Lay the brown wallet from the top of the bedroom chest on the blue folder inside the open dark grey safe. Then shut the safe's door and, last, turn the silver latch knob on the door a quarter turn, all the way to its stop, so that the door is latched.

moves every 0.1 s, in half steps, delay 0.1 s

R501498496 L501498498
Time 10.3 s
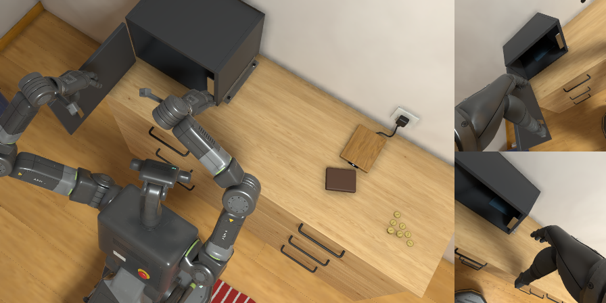C569 R486819404500600500557500582096t515488623i521606624m504606625r487607622l472604602e522808334 L403821417500600499443500418096t515512623i521394624m504394625r487393622l472396602e341827370

E490500
R501498498 E468500
E444500
E433500
E444500
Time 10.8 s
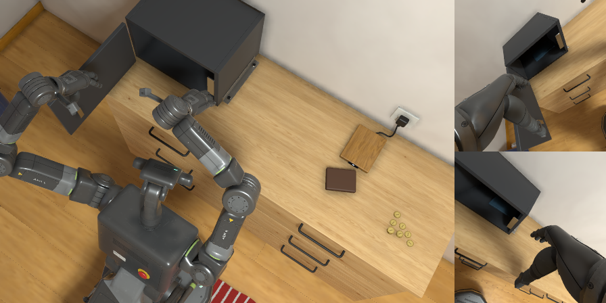C569 R486819404500600500557500582096t515488623i521606624m504606625r487607622l472604602e522808334 L403821417500600499443500418096t515512623i521394624m504394625r487393622l472396602e341827370

hold
L500496496
hold
hold
hold
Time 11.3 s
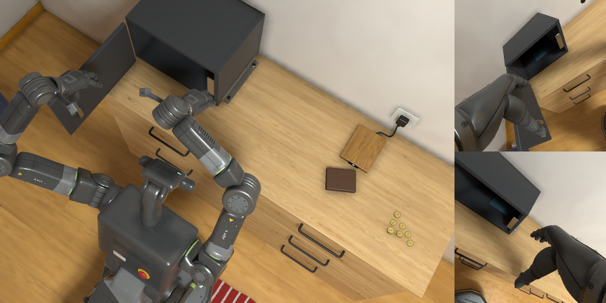C569 R486819404500600500557500582096t515488623i521606624m504606625r487607622l472604602e522808334 L403820417500600499443500418096t515512623i521394624m504394625r487393622l472396602e341827370

L501498497
hold
R511502496499500507500
R532506496501502518500
R564516496502504540500
R597528496503508563500
R616540494504514580500
R617546492504518589500
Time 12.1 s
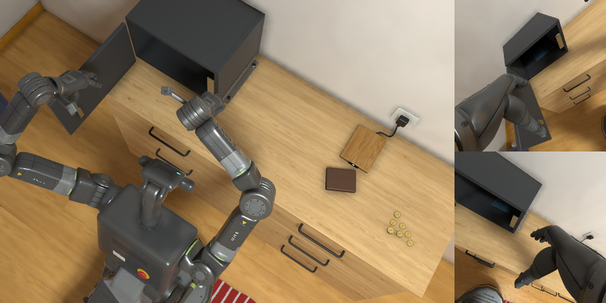C569 R495822403476597501557513581096t515488623i521606624m504606625r487607622l472604602e538815332 L403821417501600499443500418096t515512623i521394624m504394625r487393622l472396602e341827370

R602546489506524593500
R587542488505528594500e613618432
R573532487503532590500
R564524487502534589500
R557516486500536590500
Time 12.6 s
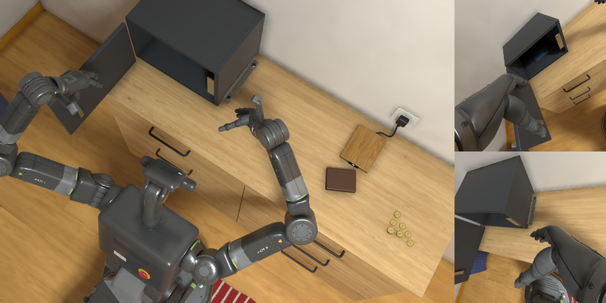C569 R518832402416552517547553571096t515488623i521606624m504606625r487607622l472604602e569843318 L403820417501600499443500418096t515512623i521394624m504394625r487393622l472396602e341827370

R551510489498536591500
R551502492496536592500
R550494495494536591500
R549490498493534589500e510548437
R552488498492532592500e505538440
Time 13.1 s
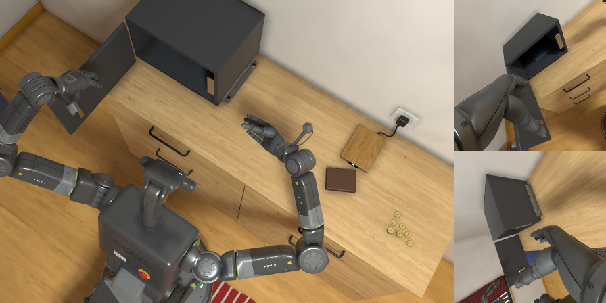C569 R531831401413481546514580559096t515488623i521606624m504606625r487607622l472604602e579865300 L403820417500600499443500418096t515512623i521394624m504394625r487393622l472396602e341827370

R557492500492532592500
R563492501492530592500
R568498503492530592500
R571504504490528593500
R573512503491528590500
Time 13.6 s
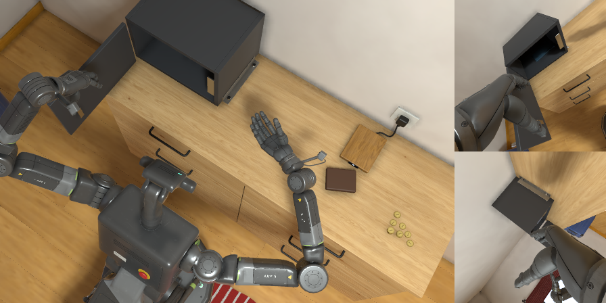C569 R548828403465434567465575556096t515488623i521606624m504606625r487607622l472604602e579873286 L403820417500600499443500418096t515512623i521394624m504394625r487393622l472396602e341827370

R576518501493528589500
R577526498494528586500
R579534497494530586500
R577546494494532584500
R580558492493534585500e495476491
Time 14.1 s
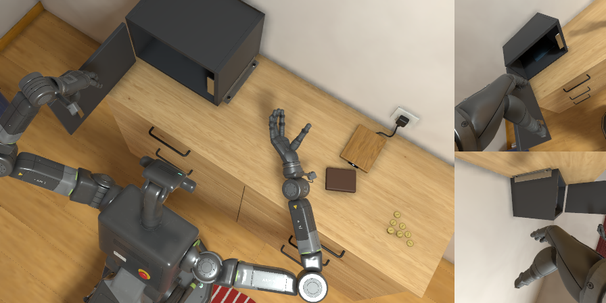C569 R569834404533438571434539564096t515488623i521606624m504606625r487607622l472604602e578867278 L403820417500600499443500418096t515512623i521394624m504394625r487393622l472396602e341827371

R578574488493538585500e500494500
R577580482492542583500e501496506
R571586471491544581500e500492504
R567588464490548577500e501492506
R560588452487552571500e501490511
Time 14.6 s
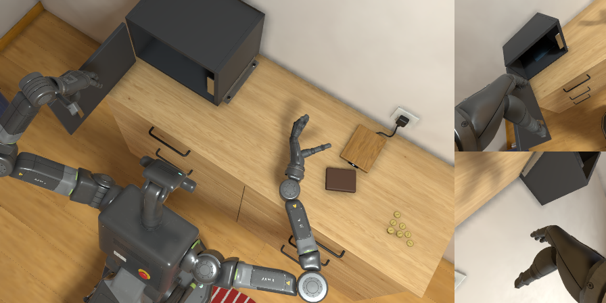C569 R591854399584487553447498585096t515488623i521606624m504606625r487607622l472604602e577863277 L404821417500600499443500418096t515512623i521394624m504394625r487393622l472396602e341827371

R555588444484554566500e501490511
R550576433482554558500
R546562423479556553500
R538544428481548543500
R526526444487534530500
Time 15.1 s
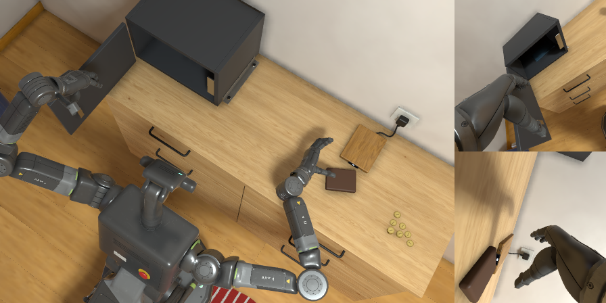C569 R605877383591541509494493600096t515488623i521606624m504606625r487607622l472604602e577861278 L403820417500600499443500418096t515512623i521394624m504394625r487393622l472396602e341827371

R514512467493520516500
R505502484
R500498496
R499496498500500500500
hold
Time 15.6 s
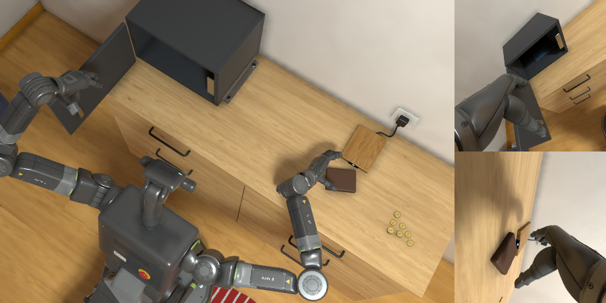C569 R609881375584554491511500599096t515488623i521606624m504606625r487607622l472604602e577861278 L403820417500600499443500418096t515512623i521394624m504394625r487393622l472396602e341827371

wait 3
R499496498
hold
R499494498
R499496498
hold
hold
R507510496
R517524493
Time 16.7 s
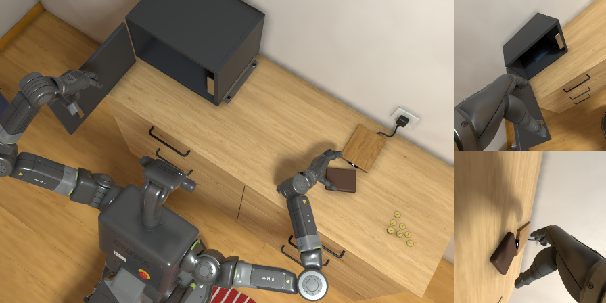C569 R609881375584553491511500599096t515488623i521606624m504606625r487607622l472604602e577861278 L403820417500600499443500418096t515512623i521394624m504394625r487393622l472396602e341827371

R527542491500502500500
R528550493
R522550494
R511542496t500502501i500498501m500497500r500497500l500498501e500506496
R503530498t500505501i500495501m500495500r500495500l500497502
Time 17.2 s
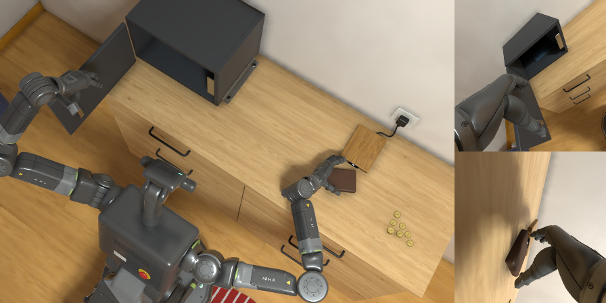C569 R615892373584554490512500599096t515488623i521606624m504606625r487607622l472604602e577865276 L404820417500600499443500418096t515512623i521394624m504394625r487393622l472396602e341827371

R499516498t500504501m500495500r500495500
R497508499t500504501m500499500r500497500l500497501
Rt500510502i500496501m500498500l500498501
Rt500501500i500499500
Rm500494500r500495500
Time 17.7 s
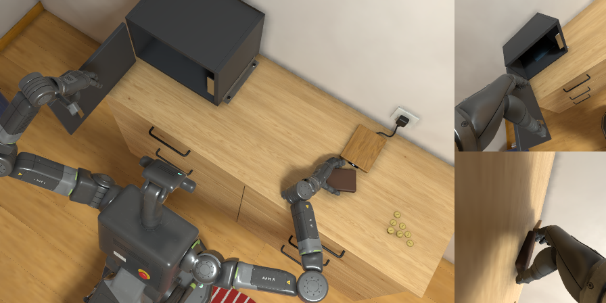C569 R615896373584553490512500599090t515496625i521600625m504601625r488601622l472600605e577865276 L403820417500600499443500418096t515512623i521394624m504394625r487393622l472396602e341827371

Rm500490500r500489500l501495502
Rm500488500r500488500l501494503
R499498498t500506501i500496501m500501500r500497500
Rt501520503i500490502m500501500r500502500
Rt501532502i500485502m500497500
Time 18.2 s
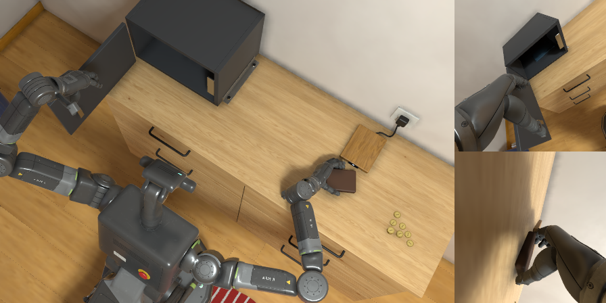C569 R615896373584553490512500599086t515495624i521598626m504594625r488590622l473594607e577865276 L403820417500600499443500418096t515512623i521394624m504394625r487393622l472396602e341827371

R496488500t501531501i500484502m500491500
R493468504t502528499i499484501m500489499l500499500
R489448509t502525499i499484501m500489499r500499500
R488442511
R491454508
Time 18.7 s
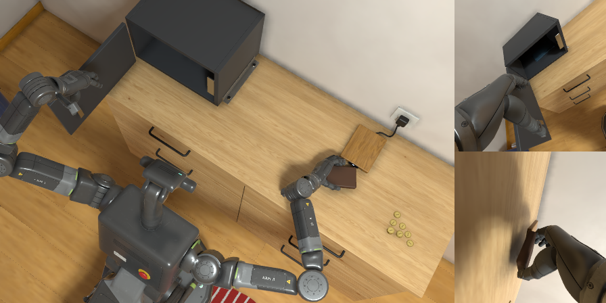C569 R614890375584554490512500599074t515504626i521594626m504593625r488592622l473593608e577864277 L404820417500600499443500418096t515512623i521394624m504394625r487393622l472396602e341827371

R495474503
R497492499
Rt500525498i499484500m501489500r500498500l500498501
hold
R496496500t500526498i499483500m501493500r500498500
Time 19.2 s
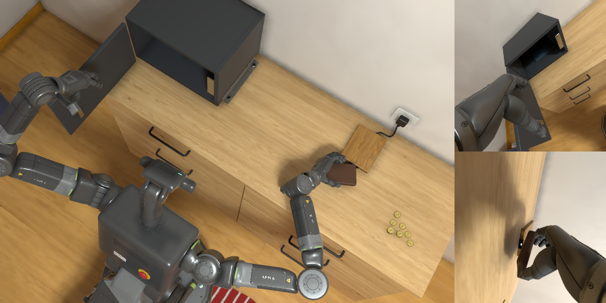C569 R613885375584554490512500599072t515505626i522593626m503590625r488590622l473592608e577862279 L404820417500600499443500418096t515512623i521394624m504394625r487393622l472396602e341827370

R484496504500498500500
R468496513500496500500
R441498526499492498500
R417496535501490497500e503482537
R398496544501488497500e502476552
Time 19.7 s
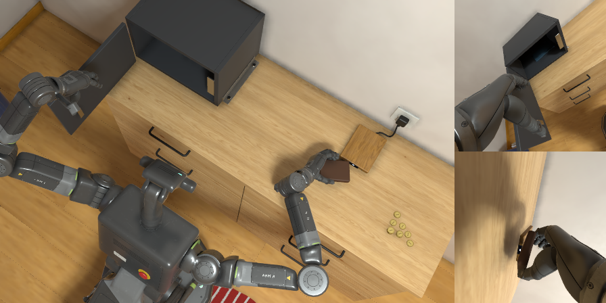C569 R605885379584553493508500600072t515505625i522593626m503590625r488589622l473591608e578861281 L404820417500600499443500418096t515512623i521394624m504394625r487393622l472396602e341827371

R395494545500488500500e500474557
R390498546500486500500e498476565
R392496545502484499500e494474567
R389498544501484497500
R391496543499486498500
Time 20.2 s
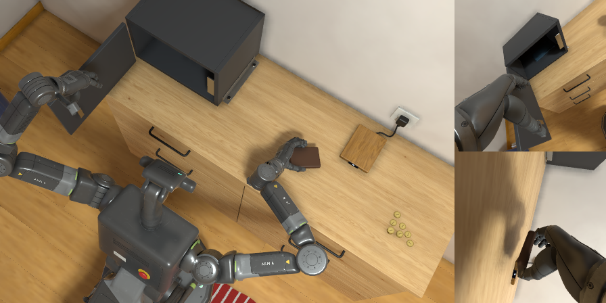C569 R578885391585552504496499600072t515505625i522593626m503590625r488589622l473591608e577855296 L403821417500600499443500418096t515512623i521394624m504394625r487393622l472396602e341827370

R390496541500486500500t500525498i497482501m502492500
R388496542500484500500e476474584
R389498540502484499500e470474586
R391496539502484499500e462476588
R389498540500482500500e458484588
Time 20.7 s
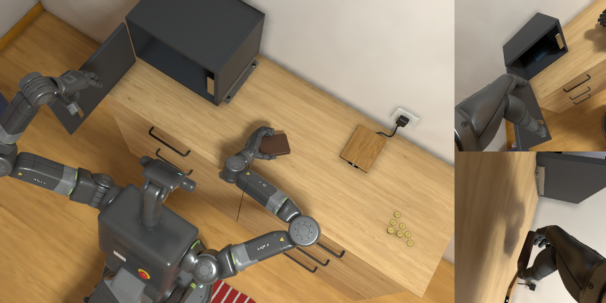C569 R551885403585551515483499599072t514504625i521593626m504589625r488589622l473591608e572849316 L403821417500600499443500418096t515512623i521394624m504394625r487393622l472396602e341827370

R392496540501482497500e455480583
R391498539502482499500e448482582
R393498538502482499500
R389496540502482499500
R394498539501482497500
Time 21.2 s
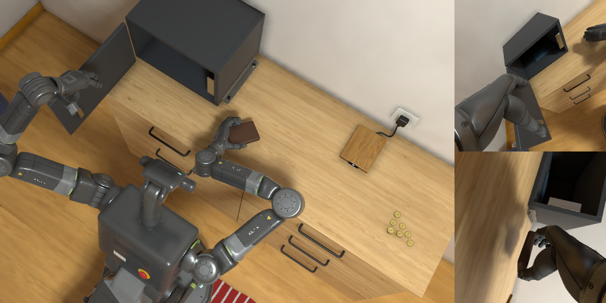C569 R523885414582550528469499595072t514504625i521593626m504589626r488589622l473591608e560845337 L403821417500600499443500418096t515512623i521394624m504394625r487393622l472396602e341827370

R392498540502482499500e434496570
R396496543502480499500e431496562
R395496546502480499500e428494556
R398496548502480499500
R400498554502478499500
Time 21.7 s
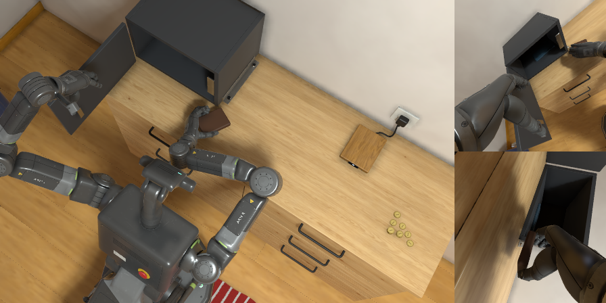C569 R496885426577549540454499589072t514504625i521593626m504589626r488589622l473591608e544844354 L403820417500600499443500418096t515512623i521394624m504394625r487393622l472396602e341827370

R406498562501476497500e441534550
R419498573501478497500e443540546
R432498582502478499500
R452498594503480498500t502526498i498483500m502493499
R473496603503480498500
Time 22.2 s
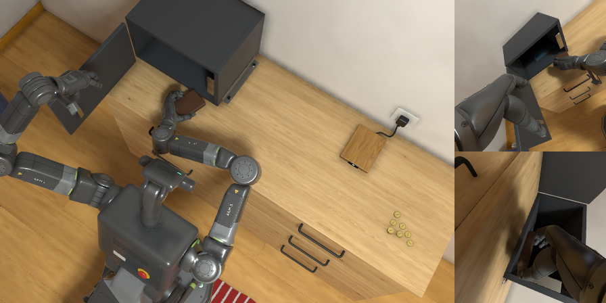C569 R475885444570547554439500579072t514504625i521593626m504589626r488589622l473591608e529850366 L403821417500600499443500418096t515512623i521394624m504394625r487393622l472396602e341827370

R504498608503484498500e475538521
R527496609503488498500e481548520
R547498604503492498500e484542516
R556498599503494498500e481526511
R563496591e476520511
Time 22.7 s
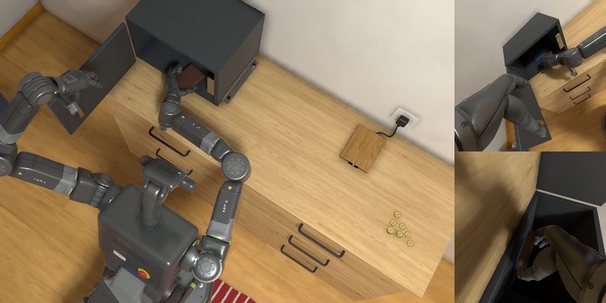C569 R478885471565545562431500572072t515505625i521593626m504590625r488589622l473591608e522859371 L403821417500600499443500418096t515512623i521394624m504394625r487393622l472396602e341827370

R562496582502498499500
R559498568
R553502557
R544506542502500499500
R532510528
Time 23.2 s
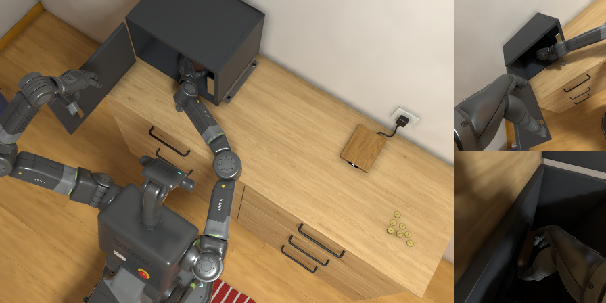C569 R491885490564545562430500572072t515505625i521593626m504590625r488589622l473591608e515864373 L403821417500600499443500418096t515512623i521394624m504394625r487393622l472396602e341827370

R520508516
R513506507502500499500t501519500i498487501m501495500
Rt500506500i499496500m500498500
Rt500499500i500501500m500501500r500501500
Rt500499500m501502500r500502500l500502500
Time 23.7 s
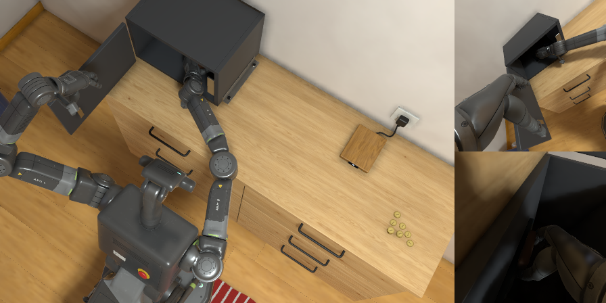C569 R494887493564544563430500571074t515503625i521594625m503590625r488589622l473591608e511866374 L403820417500600499443500418096t515512623i521394624m504394625r487393622l472396602e341827370

R503502498t500499500i501501500m501503500r500503500
Rt500499500i501501500m501503500r500503500l500503499
Rt499495500i500504500m501509500r500507500l500506497
Rt499488499i500505500m501518500r500511500l500510495
Rt500488498i500504500m501519499r500513500l500508496
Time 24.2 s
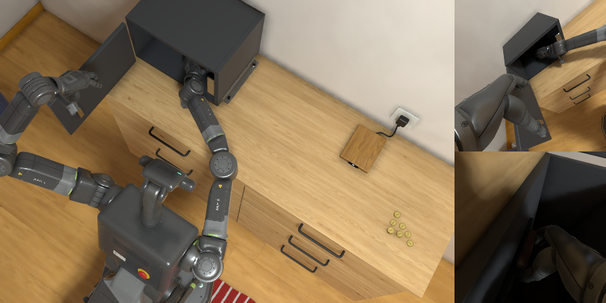C569 R494887493564544563430500572086t515498625i521601625m504596625r488596622l473595607e511866374 L403821417500600499443500418096t515512623i521394624m504394625r487393622l472396602e341827370

Ri500503499m500509499
Ri501504498m500499500l499506497
Rl499505497
Ri501502499l499504498
Ri501499500
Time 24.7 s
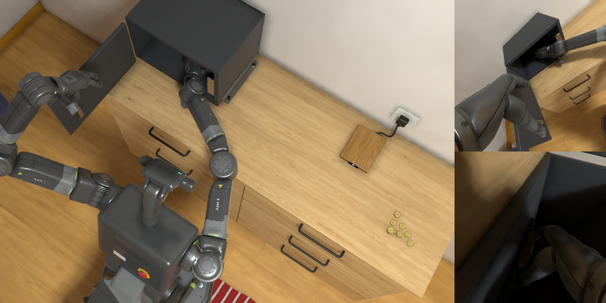C569 R495888493564544563430500572096t515488623i521608623m504607625r488607622l473602603e511867374 L403821417500600499443500418096t515512623i521394624m504394625r487393622l472396602e341827370

Ri500496502
Ri500494502
Ri500492502
Ri500493502
Rt500501500i500494502
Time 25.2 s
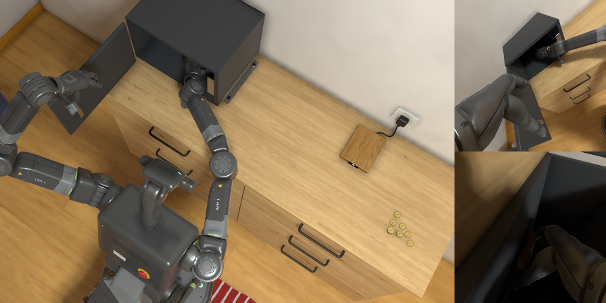C569 R495888493565544563430500572096t515487623i521601625m504607625r488607622l472604602e511867374 L403821417500600499443500418096t515512623i521394624m504394625r487393622l472396602e341827370

Ri500495501
R502498495i500495501
hold
Ri500498501
R503498496i500498501
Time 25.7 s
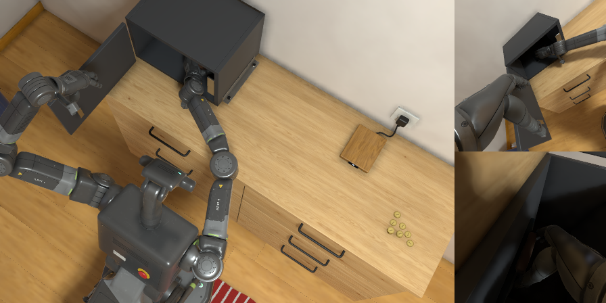C569 R495888493564544563430500572096t515488623i521595626m504607625r488607622l472604602e512866374 L403821417500600499443500418096t515512623i521394624m504394625r487393622l472396602e341827370

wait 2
Rt501502500
Ri500499500
hold
Rt501502501i501500500
Rt501502501
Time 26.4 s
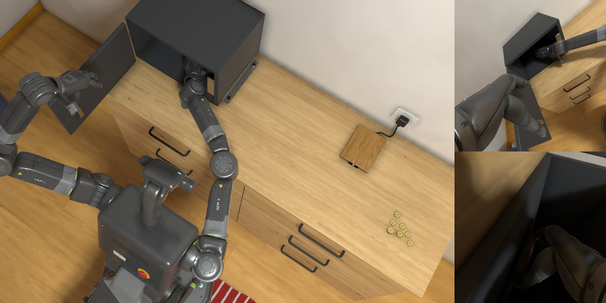C569 R495888493565544563430500572096t515489622i520595627m504607625r488607622l472604602e512866374 L403821417500600499443500418096t515512623i521394624m504394625r487393622l472396602e341827370

Rt501503501
Ri500501500
hold
Rt501502500i500502499
Ri500502499
Rt501502500
Rt501502501i500499501
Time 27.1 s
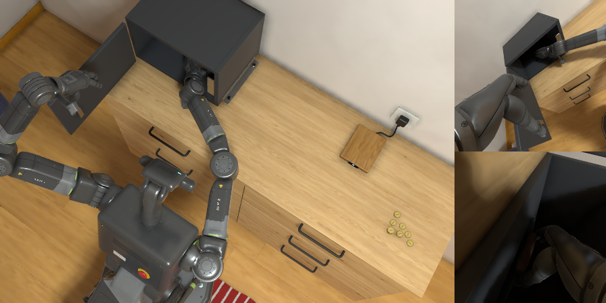C569 R495888493565544562430500572096t515492623i521598626m504607625r488607622l472604602e512866374 L403821417500600499443500418096t515512623i521394624m504394625r487393622l472396602e341827370

hold
Ri500499500
Ri501500499
Ri501501499
Rt501502500
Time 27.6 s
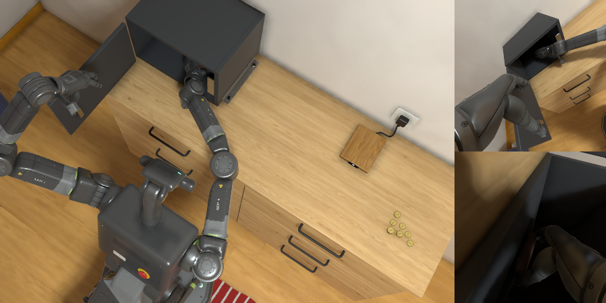C569 R495888493565544563430500572096t516492623i521599626m504607625r488607622l472604602e512866374 L403821417500600499443500418096t515512623i521394624m504394625r487393622l472396602e341827370

Rt501501500
Ri500499500
Ri500498501
Ri500498501
Ri500497501
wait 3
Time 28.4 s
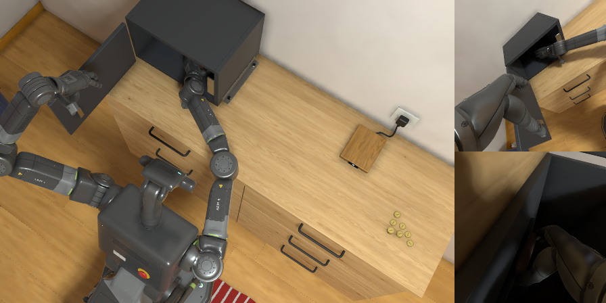C569 R495888493565544563430500572094t516492623i521596626m504607625r488607622l472604602e512866374 L403821417500600499443500418096t515512623i521394624m504394625r487393622l472396602e341827370

hold
Ri500498500
hold
hold
Ri500498501
hold
hold
hold
hold
hold
Ri500499500
hold
hold
Ri501500500
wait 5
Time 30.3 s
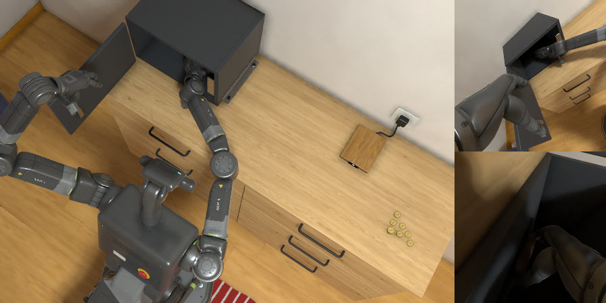C569 R495888493565544563430500572095t516491623i521596626m504607625r488607622l472604602e512866374 L403821417500600499443500418096t515512623i521394624m504394625r487393622l472396602e341827370

hold
hold
hold
hold
hold
Ri500499500
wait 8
Ri500499500
hold
hold
Ri500499501
Ri500498501
hold
hold
Ri500499500
hold
hold
Ri501500500
hold
hold
Rt500501500
hold
hold
hold
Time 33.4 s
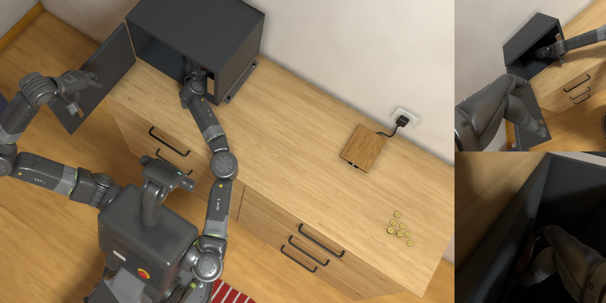C569 R495888493565544563430500572094t515492623i521596626m504607625r488607622l472604602e512866374 L403821417500600499443500418096t515512623i521394624m504394625r487393622l472396602e341827370

hold
Rt501501500
hold
hold
hold
Ri500501500
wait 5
Rt501500500
hold
hold
R499496494
R494492490
R487490482
R480490472t501504502i500497501m500494500r500494500l500496502
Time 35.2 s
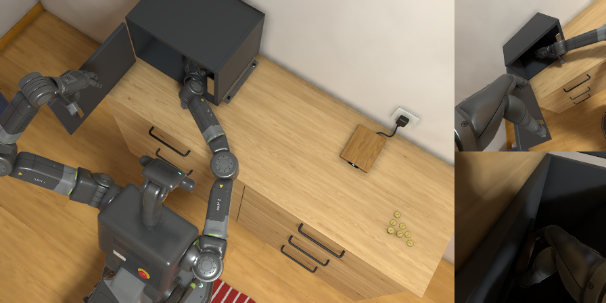C569 R494888492565544562430500572094t516492623i521597626m504607625r488607622l472604602e513866374 L403821417500600499443500418096t515512623i521394624m504394625r487393622l472396602e341827370

R478494469t500503502i500503500r500495500
R481496474t499501501i500505499r500496500l500498501
R488498484i500505499l500499500
Rt499499500i500503499
Rl500499501
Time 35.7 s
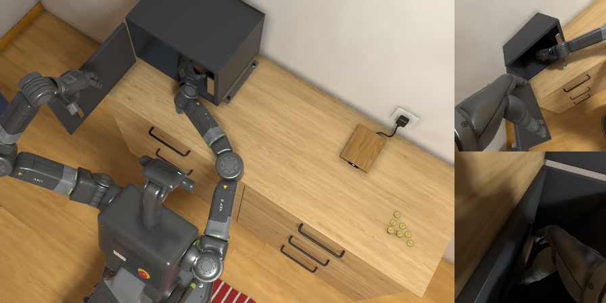C569 R490887487565544563430500572092t516494624i521601626m504601625r488601622l472600604e517865373 L403820417500600499443500418096t515512623i521394624m504394625r487393622l472396602e341827370

R501496497t500502500i500502499m500498500l500495503
Rt500504500m500493500r500494500
Rt500502500i500502499m500499500r500495500l500498501
Rt500513502i500496501m500498500
Rt501525502i500490502m500496500
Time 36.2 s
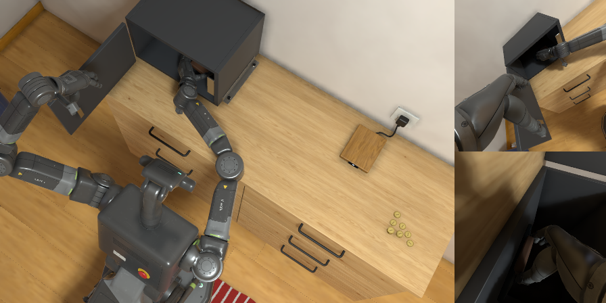C569 R490887487565544563430500572089t515495624i521601626m504596625r488597622l472595607e517865373 L403821417500600499443500418096t515512623i521394624m504394625r487393622l472396602e341827370

Rt501532501i500487502m500493500
Ri500487503
R505498502t502530499i500485502m500495500r500497500l500498501
R511498508t504528498i499485501
R517498513i499483501m500495500r500497500l500498501
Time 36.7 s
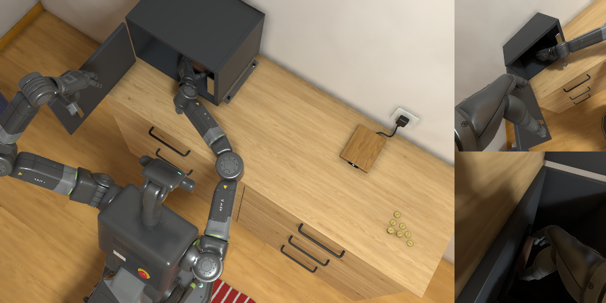C569 R490887487565544563430500572074t513505626i521596627m504591625r488596622l472596607e516865373 L403821417500600499443500418096t515512623i521394624m504394625r487393622l472396602e341827370

R521498518m500493500
R522498519
R520498516t503522499i499485501m500493500
R512498509t502510500i500494501m500497500
Rt501500500i500501500m500501500
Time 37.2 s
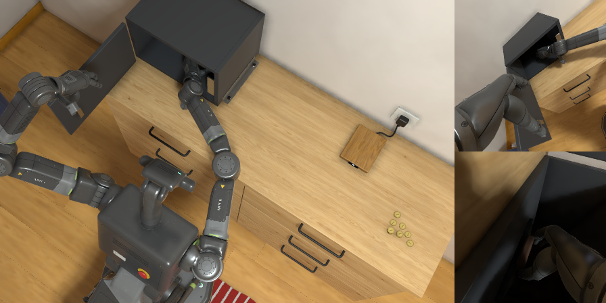C569 R495886492565544562430501572073t513506625i521595627m504592625r488593622l472594607e513866374 L403821417500600499443500418096t515512623i521394624m504394625r487393622l472396602e341827370

Rt500499500i500501500m500502500r500502500l500501499
Rt500499501i500501501m500503500r500503500l500502499
Rt500499501m500503500r500503500l500503499
R503496496t501498501i500502500m500505500r500504500l499506498
Rt502488498i500505499m500512500r500507500l499510495
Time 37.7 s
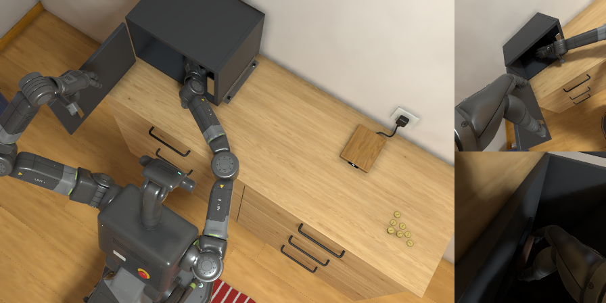C569 R495887493565544563430500572080t513502626i521599626m504594625r488596622l472594607e513866374 L403821417500600499443500418096t515512623i521394624m504394625r487393622l472396602e341827370

Rt503486497i500506499r500507500l500507496
R501498497t503486496i500505499r500507500l500506497
Rt501494498r500505500
Rt499500500i500501500
Rt499503501i500499501
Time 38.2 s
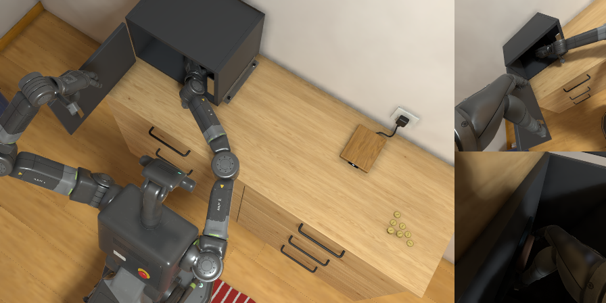C569 R495887493565544562430500572096t516485622i521607624m504606625r488606622l472603603e513866374 L403821417500600499443500418096t515512623i521394624m504394625r487393622l472396602e341827370

hold
hold
R494494490 L494498501501496497500t500497501i500503501m500504500r500504500l500503502
R486490480 L488500507500492491500t500491501i500509501m500509500r500510500l500507504
R473482469 L476500518500488484500t500488501i500511501m500512500r500512500l500509504
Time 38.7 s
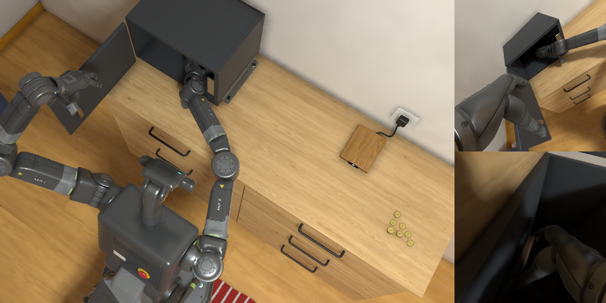C569 R495886492565544563430500572096t515488623i521604625m504606625r488607622l472604603e513866374 L403821417501600499443500418096t515511623i521395624m504395625r487394622l472396603e341827370

R463480454 L466500526499482478500t500488500i500512500m500512500r500512500l501509504
R457478437502498499500 L457500533499478473500t500489500i500511500m500512500r500512500l501508503
R458480421t500502501i500497501m500497500r500497500l500498501e544476484 L453498538498476471500t500488500i500511500m500512500r500512500l500509502
R465484405502496499500t500508501i500492501m500492500r500491500l500494503e554476479 L450496542494476473500t500487500i500511500m500512500r500512500l500512501
R471486395503494498500t500511501i500489500m500488500r500489500l500490505e559478474 L447492544490476474500t500488500i500511500m500512500r500512500l500513500
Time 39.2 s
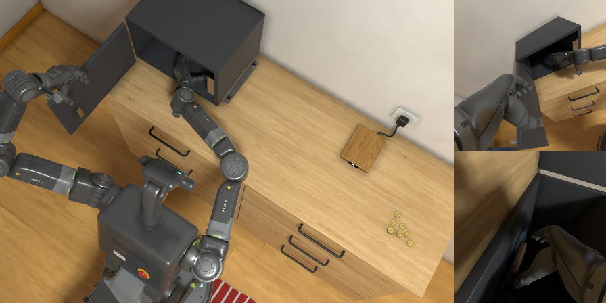C569 R486882480564543564429500571096t515489623i521603625m504606625r488606622l472603603e522862371 L395821425520598500458508410063t515493624i521415626m504414625r488415622l473411609e336836373

R482486386503492498500t500512500m500488500r500489500l500489504e566480467 L442492549485476478500t500495500i500506500m500503500r500505500l500506500
R492482383504490495500t500512500i500496498m500488500r500489500l500488502 L442494551482476480500t500494499i500504499m500502499r500505500l500505500
R505480382504488495500t500512500i500493499m500488500r500489500l500489501 L446500551477476488500t500501500i500503500m500502500r500502500
R518480385504484495500t500514500i500488500m500488500r500489500l500489500 L453504547475476491500t500497500i500503500m500505500r500502500
R533478387503482496500t500512500i500488500m500488500r500489500l500495500 L460512539472476495500t500491499i500505500m500502500r500501500
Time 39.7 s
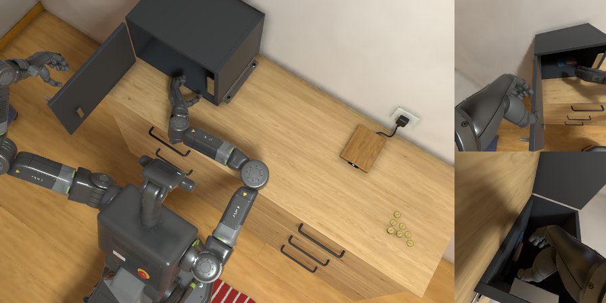C569 R481878453560538571424499565066t515507624i521590625m504586625r488588622l472583609e538857363 L381820437539592492479501402041t515481624i521426625m504424625r488426622l472424609e335839376

R543476389504482495500t500510500i500488500m500493500r500489500l500495500e585484427 L466522533472474495500t500499500i500501500m500501500
R549476392504482495500t500502500i500495500m500495500r500495500l500497500e584484416 L472532527473474497500t500495499i500504499m500502499
R553478394505482493500t500502500i500495500m500497500r500496500e580488406 L474538524475472496500t500503500i500499500m500501500
R552480402505484493500t500502500i500498500e574496403 L479544519475472493500
R548482411504486495500t501512498i500494499m500496499e563500405 L479548516477472492500t500503501
